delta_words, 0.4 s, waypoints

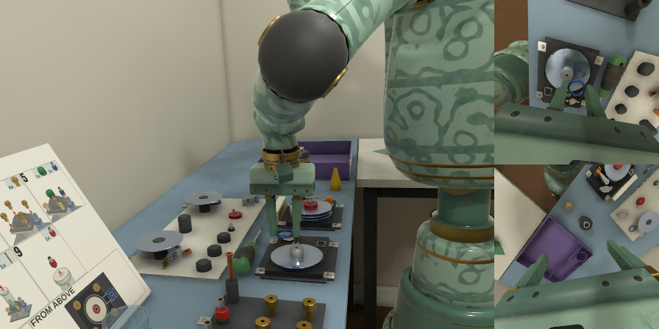R 153 85 1188, -1 100 -3, -75 -2 -66, 110. L 47 319 730, 0 100 0, -97 0 25, 32. Base. Camera 380, -2 25 97, 100 7 0

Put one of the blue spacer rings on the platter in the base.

R right 0 ccw 1 L right 19 down 13 near 18 tipaway 0 close 9 B500500500
